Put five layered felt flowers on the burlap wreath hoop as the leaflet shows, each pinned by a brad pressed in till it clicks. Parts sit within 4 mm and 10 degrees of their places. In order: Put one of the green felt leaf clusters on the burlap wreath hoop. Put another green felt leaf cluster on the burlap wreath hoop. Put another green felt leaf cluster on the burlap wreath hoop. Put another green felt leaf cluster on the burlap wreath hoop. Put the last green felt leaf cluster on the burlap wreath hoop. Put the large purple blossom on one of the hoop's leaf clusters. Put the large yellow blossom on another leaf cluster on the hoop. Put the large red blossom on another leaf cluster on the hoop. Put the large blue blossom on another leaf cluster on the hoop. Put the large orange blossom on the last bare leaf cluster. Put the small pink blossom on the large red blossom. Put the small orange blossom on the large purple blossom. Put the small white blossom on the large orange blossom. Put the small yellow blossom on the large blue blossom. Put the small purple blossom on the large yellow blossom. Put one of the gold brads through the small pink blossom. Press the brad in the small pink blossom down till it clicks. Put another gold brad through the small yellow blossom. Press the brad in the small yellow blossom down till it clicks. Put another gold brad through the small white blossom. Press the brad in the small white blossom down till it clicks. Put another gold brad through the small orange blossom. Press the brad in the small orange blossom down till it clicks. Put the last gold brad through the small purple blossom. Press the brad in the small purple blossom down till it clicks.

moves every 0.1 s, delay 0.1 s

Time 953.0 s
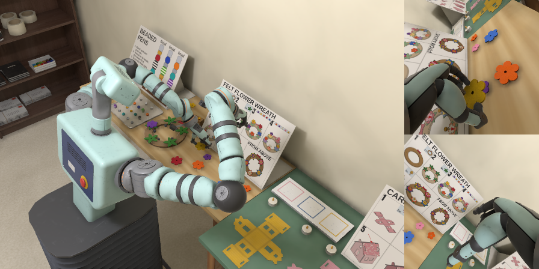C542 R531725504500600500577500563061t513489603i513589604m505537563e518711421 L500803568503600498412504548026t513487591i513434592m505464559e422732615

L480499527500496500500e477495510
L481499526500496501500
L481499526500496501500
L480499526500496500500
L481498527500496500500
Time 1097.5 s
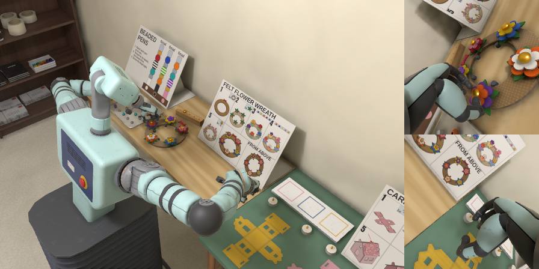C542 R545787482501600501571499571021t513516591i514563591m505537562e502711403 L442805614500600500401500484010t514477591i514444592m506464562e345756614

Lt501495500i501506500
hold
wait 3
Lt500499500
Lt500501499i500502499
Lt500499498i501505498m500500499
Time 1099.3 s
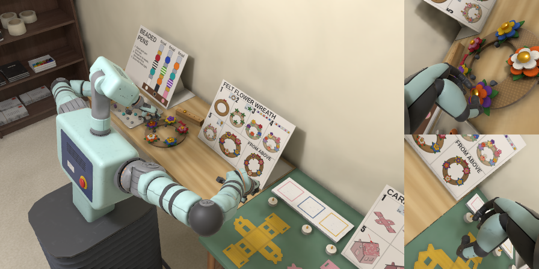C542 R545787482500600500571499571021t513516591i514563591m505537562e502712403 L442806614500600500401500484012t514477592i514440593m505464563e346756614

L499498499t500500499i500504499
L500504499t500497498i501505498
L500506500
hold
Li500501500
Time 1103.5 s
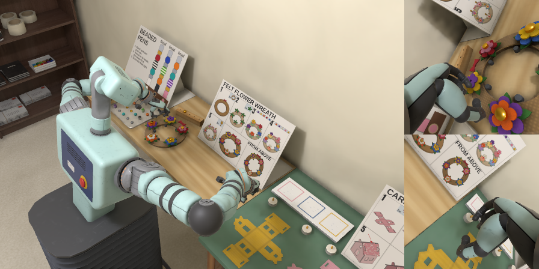C542 R545787482501600500571499571021t513516591i514563591m505537562e502711403 L454803621500600499401500484015t514480591i514441592m505464562e356759618

L542498522e545517505
L541498522e545514502
L535498520e540509501
L529497516
L521498512
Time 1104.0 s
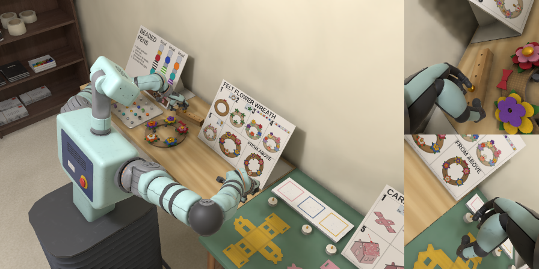C542 R545787482501600500571499571021t513516591i514563591m505537562e502711403 L476803632499600499401499484015t514480591i514441592m505464562e379766620

L514498508
L507499504
hold
hold
hold
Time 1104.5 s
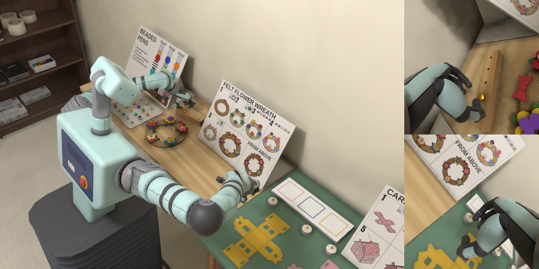C542 R545787482501600501571499571021t513516591i514563591m505537562e501711403 L482803635500600500401500484015t514480591i514441592m505464562e387767620

hold
L498504500
L498510500
L499510500
L499507500
L499504499
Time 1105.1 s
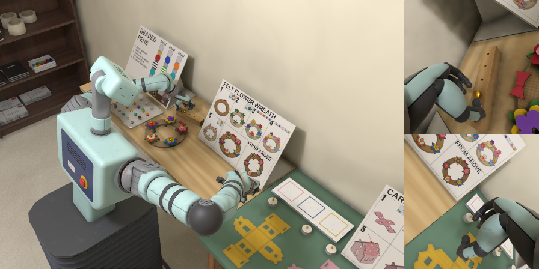C542 R545787482501600501571499571021t513516591i514563591m505537562e501711403 L482806635500600500401500484015t514480591i514441592m505464562e387768619

L499502499
hold
hold
Lt500497500i500503500
Lt501495500i501505500
hold
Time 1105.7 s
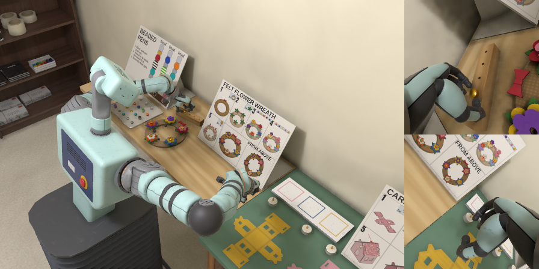C542 R545787482501600501571499571021t513516591i514563591m505537562e501711403 L482808635500600500401500484013t514479591i514443592m505464562e387769619

Li501505500
Lt500498500i500505500
Li500505500
Li500503500
Lt500501499i500501499m500500499
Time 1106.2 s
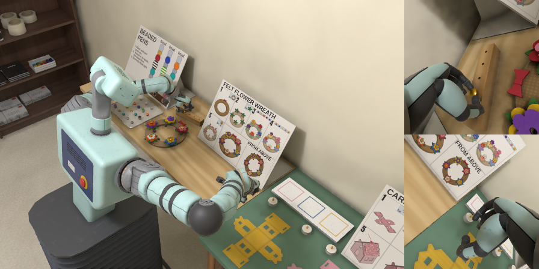C542 R545787482501600501571499571021t513516591i514563591m505537562e501711403 L482808635500600500401500484006t514475591i515449592m505464562e387769619

L499498500i500500499m500500498
L499495500t500498499i500502499
L499492500m500500498
L499488499
L499485499
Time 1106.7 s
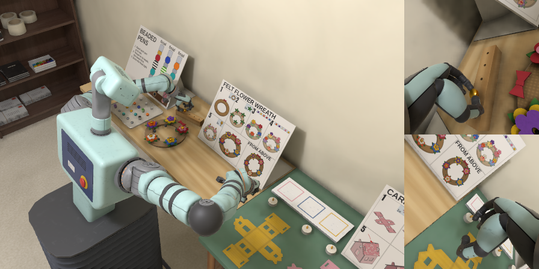C542 R545787482501600501571499571021t513516591i514563591m505537562e501711403 L482806635500600500401500484006t514475590i515450591m505464560e387768619

L499483500m500500499
L498482500
L496483497
L492486495
L486489491
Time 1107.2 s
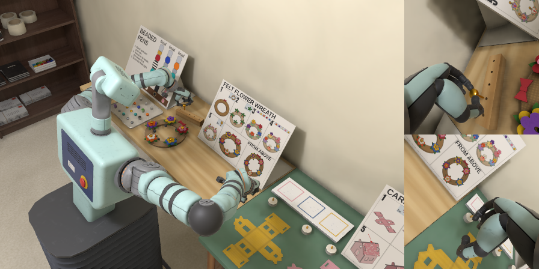C542 R545787482501600501571499571021t513516591i514563591m505537562e501711403 L481797634500600500401500484006t514475590i515450592m506464559e386764621

L481492486
L478495485
L477498485
L477500484
L479503485
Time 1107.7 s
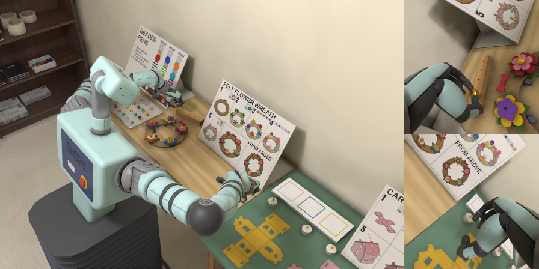C542 R545787482501600501571499571021t513516591i514563591m505537562e501711403 L470795627501600500401501483006t514475590i515450592m506464559e375761622

L484506489
L489508493
L494505497
L498501498
hold
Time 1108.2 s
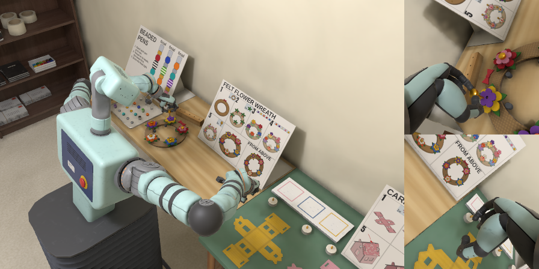C542 R545787482501600501571499571021t513516591i514563591m505537562e502711403 L464798623500600500401500483006t514475590i515450592m506464559e367761621

hold
L500500500
L501502500
L501503499
L501503499
L500504500
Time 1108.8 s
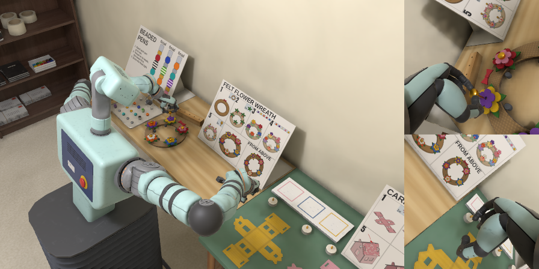C542 R545787482501600501571499571021t513516591i514563591m505537562e502711403 L464800623500600500401500484006t514475590i515450592m506464559e368762620

L499505500
L498506499
L498507499
L499506500
L500505500
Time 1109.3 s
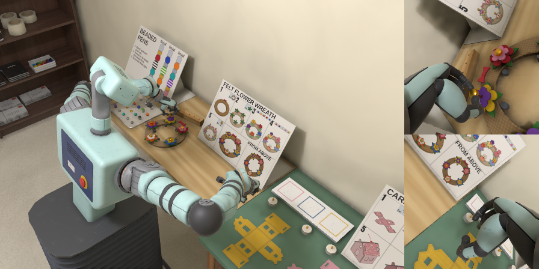C542 R545787482501600501571499571021t513516591i514563591m505537562e502711403 L464804623500600500401500484006t514475590i515450592m506464559e368764620

L499505500
L499505500
hold
hold
hold
